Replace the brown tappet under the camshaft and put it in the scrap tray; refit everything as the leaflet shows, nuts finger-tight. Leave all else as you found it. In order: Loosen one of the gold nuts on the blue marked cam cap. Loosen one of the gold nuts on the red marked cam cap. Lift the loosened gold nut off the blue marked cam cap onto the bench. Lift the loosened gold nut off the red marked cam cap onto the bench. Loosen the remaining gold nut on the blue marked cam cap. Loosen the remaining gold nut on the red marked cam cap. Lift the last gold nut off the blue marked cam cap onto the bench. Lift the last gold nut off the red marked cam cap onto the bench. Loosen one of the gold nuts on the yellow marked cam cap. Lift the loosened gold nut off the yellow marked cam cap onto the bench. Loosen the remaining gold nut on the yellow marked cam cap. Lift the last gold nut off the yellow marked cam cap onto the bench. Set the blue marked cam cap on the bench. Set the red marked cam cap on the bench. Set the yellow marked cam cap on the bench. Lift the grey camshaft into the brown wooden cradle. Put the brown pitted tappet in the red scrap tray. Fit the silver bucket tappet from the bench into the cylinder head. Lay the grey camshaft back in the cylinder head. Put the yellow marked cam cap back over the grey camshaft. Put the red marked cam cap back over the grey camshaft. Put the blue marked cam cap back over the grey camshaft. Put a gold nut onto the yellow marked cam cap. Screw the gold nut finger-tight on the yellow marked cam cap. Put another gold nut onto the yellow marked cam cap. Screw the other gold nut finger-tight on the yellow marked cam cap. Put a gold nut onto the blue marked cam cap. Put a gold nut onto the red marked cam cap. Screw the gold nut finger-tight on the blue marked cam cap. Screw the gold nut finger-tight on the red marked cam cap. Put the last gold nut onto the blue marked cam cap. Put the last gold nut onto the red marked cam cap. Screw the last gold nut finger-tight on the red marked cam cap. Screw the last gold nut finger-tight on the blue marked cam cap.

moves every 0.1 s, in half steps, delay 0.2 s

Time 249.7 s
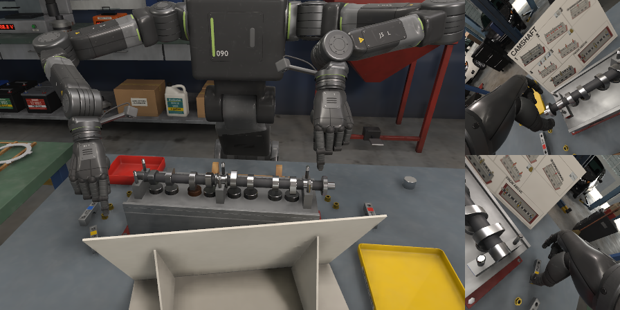C530 R430614403500600500525499403041t515509625i515586626m506544574r490540566l479539560e378553490 L546593406500600500512500599040t515491625i515417626m506456574r490460566l478461559e624534458

R577434532502528500500t500505499i500494499m500500499r500500499l500500499 L448522503t500498500
R575460532500526500500t500501500i500496500m500500501r499500500l500501500e531490447 L462526503t500502500i500501500e464506471
R573496532502524500500t500502500i500495499m500499500r500500499l500500499e535502447 L476530503t500495499i500505499
R567520529502522500500t501507500i501490499m500500498r500500498l500500498e539516448 L488534504t500498500i500501500
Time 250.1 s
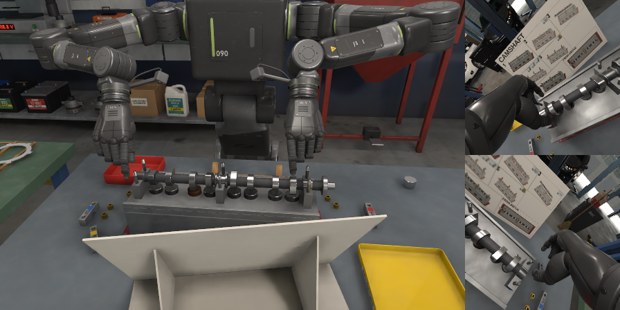C530 R445597409500600499505499400030t515517624i515578626m506544574r490540566l479539560e381549484 L533597407500600500512500599028t515484625i515425626m506456574r490460566l478461559e613536447

R550548523502518500500t500501500i500498500m499500500r501500500l500499500e533528461 L496542503t500496499i500504499
R528562512500510500500i500502500m500500501r500500501l500500501 L500544502t500500501i500498500
R511566507500504500500t499497500 L500538502t500500501
R503558504 L499528504t500501500
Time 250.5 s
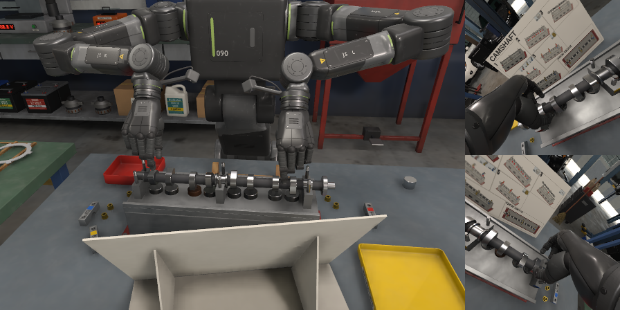C530 R457600415501600500490500401019t516522624i516569625m506544572r490540564l479539558e388552474 L530605407500600500512500599024t515481624i515427625m506456574r490460566l478461559e610538444

R499536504 L499516504
L500504502
hold
hold
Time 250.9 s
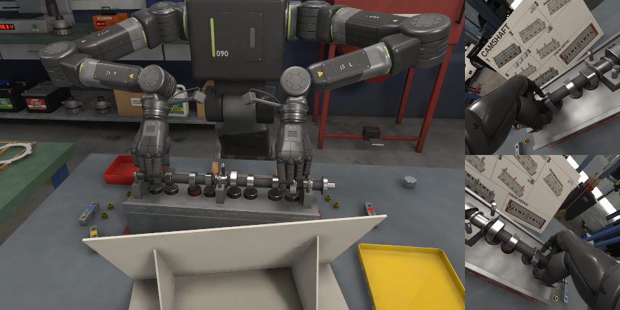C530 R459611415500600500488500401024t515520624i515574625m506543574r490540566l478539560e389558474 L530611407500600500512500599025t515481625i515426625m506456574r490460566l478461559e609542444

hold
hold
L502498502
hold
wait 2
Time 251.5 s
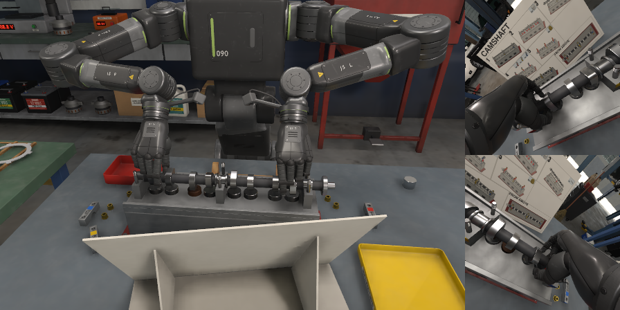C530 R459611415501600500488500401024t515519624i515574625m506543574r490540566l478539560e389558474 L530611407500600500512500599025t515481624i515426625m506456574r490460566l478461559e609542444

Rt500503500i499499500 Lt500497500i500502500
Rt500505500i499497500 Lt500495500i500504500
hold
Rt500504500i500496500 Lt500496500i500504500
Rt500503500i500496500 Lt500497500i500504500
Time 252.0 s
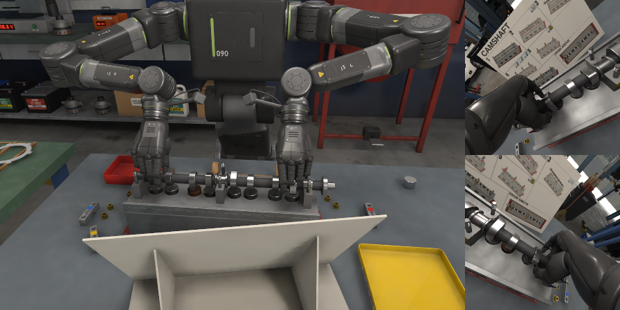C530 R459611415501600500488500401020t515523624i515573625m506543574r490540566l478539560e389558474 L530611407500600500512500599021t515478624i515428625m506456574r490460566l478461559e609542444

Rt500503500i500496500 Lt500497500
Rt500503500i500496500 Lt500497500i500504500
Rt500503500i500496500 Lt500496500i500504500
Rt500503500i500496500
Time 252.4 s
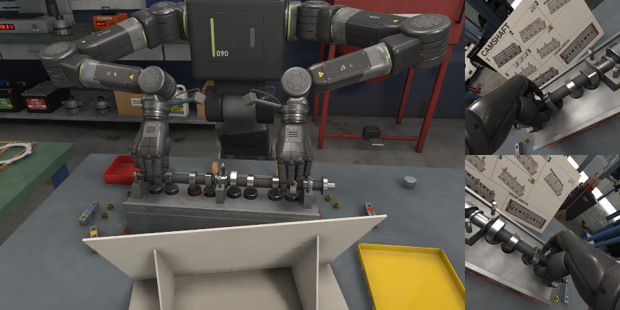C530 R459611415501600500488500401015t515526624i515569625m507543574r490540566l478539560e389558474 L530611407500600500512500599015t515474624i515432625m506456574r490460566l478461559e609542444

Rt500503500i500496500 Lt500496500i500504500
Rt500504500i500496500 Lt500496500i500504500
Ri501496500 Li500504500
Rt500499500i500499500 Lt500495499i500505499
